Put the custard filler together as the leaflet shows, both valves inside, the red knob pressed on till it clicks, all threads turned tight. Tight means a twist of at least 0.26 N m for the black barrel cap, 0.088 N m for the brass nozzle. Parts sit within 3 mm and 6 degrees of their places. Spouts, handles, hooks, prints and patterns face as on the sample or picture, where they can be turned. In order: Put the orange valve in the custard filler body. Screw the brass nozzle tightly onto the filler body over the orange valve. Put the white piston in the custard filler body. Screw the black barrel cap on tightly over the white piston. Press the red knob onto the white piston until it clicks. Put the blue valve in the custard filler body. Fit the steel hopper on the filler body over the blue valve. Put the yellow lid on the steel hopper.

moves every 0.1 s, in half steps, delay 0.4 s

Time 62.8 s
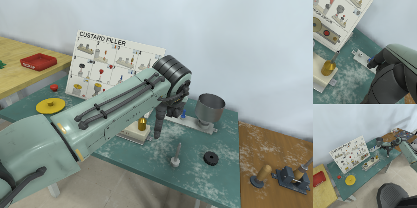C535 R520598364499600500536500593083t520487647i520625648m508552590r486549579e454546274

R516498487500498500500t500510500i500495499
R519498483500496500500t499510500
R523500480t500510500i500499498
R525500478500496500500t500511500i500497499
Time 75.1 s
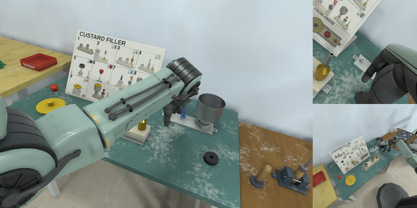C535 R525601373500600500525500597013t519534649i521578650m508553589r487548579e462545281

Rt500489502i500514503m499501511
Rt500473503i503527503m498517541
R500500500t500461500i507537499m498549555
Rt500466497i506528497m500562544
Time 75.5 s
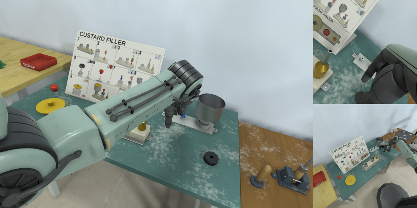C535 R526602372500600500525500597013t519534649i521578650m508553589r487548579e462545281

Ri507518496m502551517
Rt500491498m502529502
hold
hold
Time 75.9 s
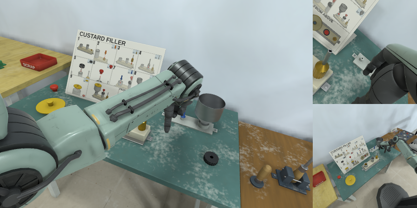C535 R526602372500600500525500597079t519501651i525613652m506585643r487548579e462545281

R513504496t500508501i500500499m500496499
R531508491t500511501i500497499m500491500
R550514483t500512501i501495499m500489500
R563518479t500511500i501494498m500489500
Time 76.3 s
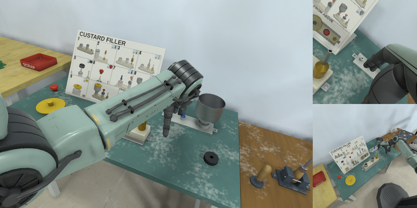C535 R526602372500600500525500597115t519487647i530620651m508625650r487548579e462545281

R575522475t500511500i500493499m500489500
R585522473t500511500i500491500m500489500
R586524471498500500500t500505500i500490500m500490500
R586524469t500504500i500495500m500495500
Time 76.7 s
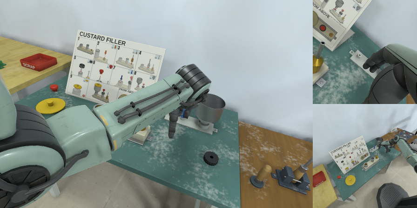C535 R532604370500600500525500597099t520498649i530615651m508617650r487548579e465545283

R586522467500500500500t500503500i500495500m500496500
R584520467t500502500i500498500m500499500
R572518471500500498500t500511499i500493500m500494499r500500498
R559516476t500501500i500498500m500499500r500500501
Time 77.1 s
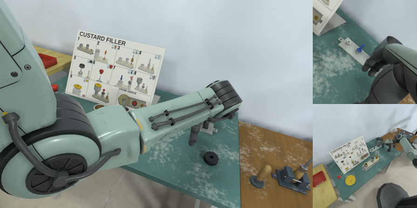C535 R552610363499600500524501597073t520510649i531603650m508602650r487548579e479542289

R538518483r500500501
R519518491
R506512497i500501500
R502504500
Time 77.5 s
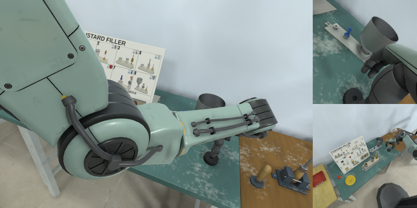C535 R568614357499600500524500597065t520515649i531599650m508599650r487549579e490538291

R500500500500500498500
hold
R498502500
R492508501
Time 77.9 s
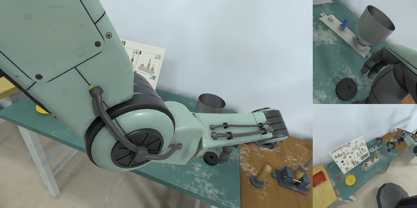C535 R574618355499600500524500597065t519514649i531598650m508599650r487549580e496535292

R485518505
R481526505
R480530503
R486532502
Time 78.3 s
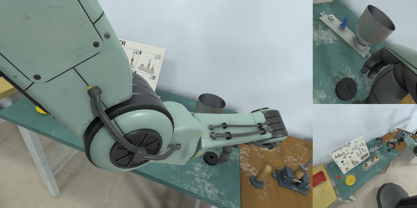C535 R574618355500600500524500597066t519514649i531598650m508599650r487549580e495536292

R492532501t500502500i500498500m500498500
R498524500t500505500i500495500m500495500
R500514500i500495500
R500506500t500504500i500495500m500495500
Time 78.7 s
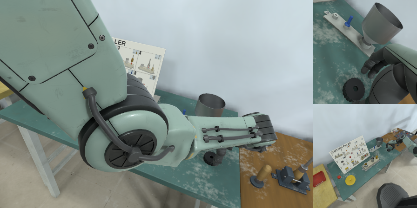C535 R570623356500600500524500597066t519514649i531598650m508599650r487549580e494536292

Rt500504500i500495500m500495500
Rt500504500i500495500m500495500
Rt500504500i500495500m500495500
Rt500499500i500495500m500495500
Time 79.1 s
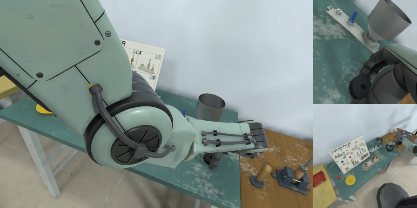C535 R569629356500600500524500597057t519518649i531594650m508594650r487549580e496535293

Rt500503500i500498500m500499500
Rt501512498i499496499m500497499r500500497
Rt501520497i499494499m500494498r500500496
Rt501520496i499492498m500492497
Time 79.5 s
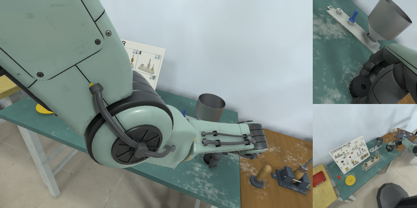C535 R569629356500600500524500597049t520520649i531588650m508588650r487549580e496535293

Rt501520496i499489498m500490497r500500497
R500498502r500500497
R498486502500496500500r500500497
R492468503500490500500r500501497
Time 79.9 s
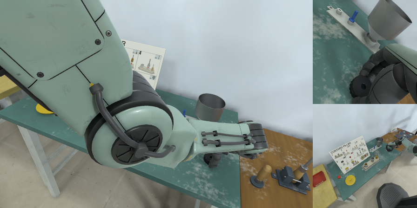C535 R569629356500600500524500597046t520523649i531588650m508588650r487549576e496535293

R477454508500482500500r500501497
R460446517500474500500
R442442528500470500500r500501497
R429440534500468502500
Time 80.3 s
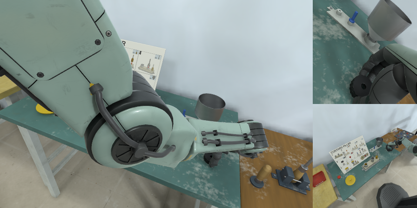C535 R569627356500600500522500598046t519523648i531588650m508588650r487549573e494536293

R421440536500466502500
R419440536500468502500r500501499
R417440536500468502500
R415442535501468504500
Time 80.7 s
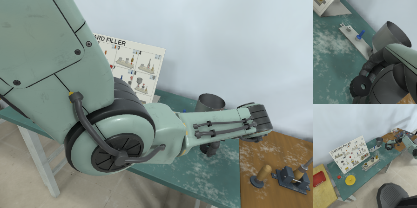C535 R559614361501600500502500600046t519523648i531588650m508588650r486550569e487539292

R413446535501470504500
R411450536500470502500
R411452536500468502500
R408458534498468502500
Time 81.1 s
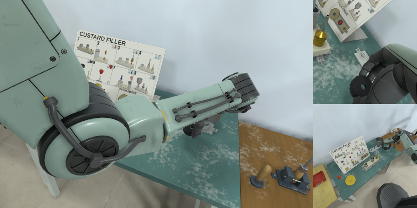C535 R543602368501600500481500598046t519523648i531588650m508588650r486551568e481541292

R404466535498468502500
R400472533501468504500
R398482532500468502500
R398494530500468502500
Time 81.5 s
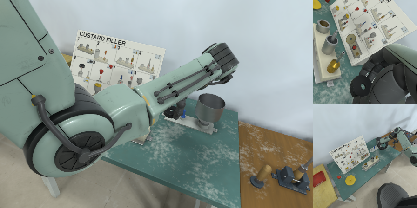C535 R521589376501600501455500590046t519523648i531588650m508588650r486551568e475542294

R405504526500470502500
R420514520500474502500
R443522514500478502500
R465526508500482502500
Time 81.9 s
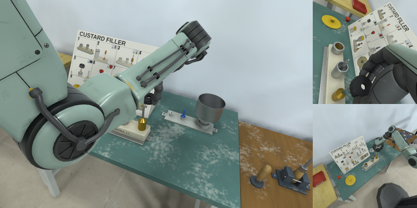C535 R502584382501600500438500578046t519523648i531588650m508588650r486551568e472542296

R485528505500488502500
R496526503
R500516500500500500500
hold
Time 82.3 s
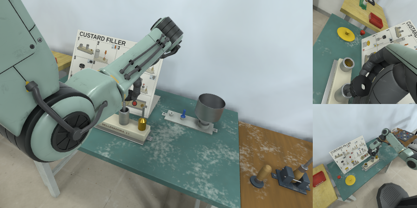C535 R484588387501600500422501562046t519523648i531588650m508588650r486551568e468542299

hold
Rt503520496
hold
R500502500
